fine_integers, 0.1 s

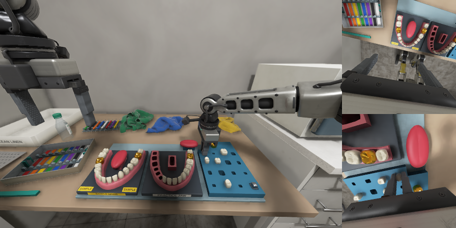R 500 -134 47, 0 0 -100, 100 1 0, 14. L 352 244 273, 0 0 -100, 0 -100 0, 110. Base. Camera 132 1 394, 90 1 -43, 1 -100 0
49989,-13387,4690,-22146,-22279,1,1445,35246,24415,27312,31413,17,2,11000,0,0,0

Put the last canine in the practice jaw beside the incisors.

49988,-13389,6290,-22149,-22271,-20,0,35245,24416,27313,31413,17,3,11000,-2,-1,0
